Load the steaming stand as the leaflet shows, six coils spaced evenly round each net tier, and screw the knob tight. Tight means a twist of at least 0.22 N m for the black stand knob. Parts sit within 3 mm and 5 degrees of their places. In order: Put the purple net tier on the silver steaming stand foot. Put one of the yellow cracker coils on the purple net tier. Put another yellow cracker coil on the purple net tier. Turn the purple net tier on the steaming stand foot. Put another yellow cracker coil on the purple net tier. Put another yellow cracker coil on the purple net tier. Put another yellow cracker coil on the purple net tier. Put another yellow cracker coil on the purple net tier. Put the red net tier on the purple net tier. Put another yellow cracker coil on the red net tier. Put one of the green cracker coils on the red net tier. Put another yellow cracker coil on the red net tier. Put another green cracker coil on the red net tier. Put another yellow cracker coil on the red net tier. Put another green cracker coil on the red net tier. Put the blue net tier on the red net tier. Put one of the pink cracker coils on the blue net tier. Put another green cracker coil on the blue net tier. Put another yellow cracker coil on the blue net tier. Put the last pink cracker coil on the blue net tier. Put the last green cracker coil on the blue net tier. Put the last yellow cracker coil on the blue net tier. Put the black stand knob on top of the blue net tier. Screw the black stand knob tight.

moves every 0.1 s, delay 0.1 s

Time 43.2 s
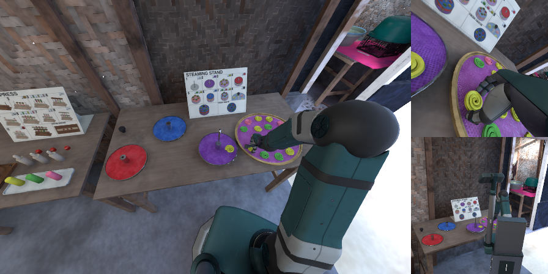C553 R571669362500600500518500598049t515514624i521578626m504578626e560542287 E524553

R489470505500497500500
R475474510500494500500
R462482514500491500500
R453491515500489500500
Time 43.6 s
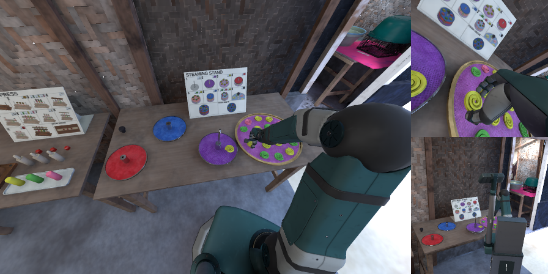C553 R565658365500600500514500599049t515514624i521578626m504577626e557538280 E524553

R448496515500488500500
R447499512500489500500
R447501510500489501500
R454507507500491501500
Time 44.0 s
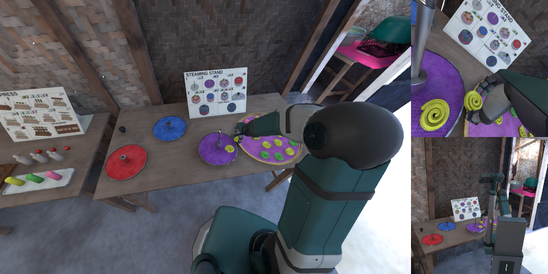C553 R545655370501600500497500600048t515514624i521578626m504577626e551538282 E524553

R465514503500493501500
R480517501
R491516500
R497509500
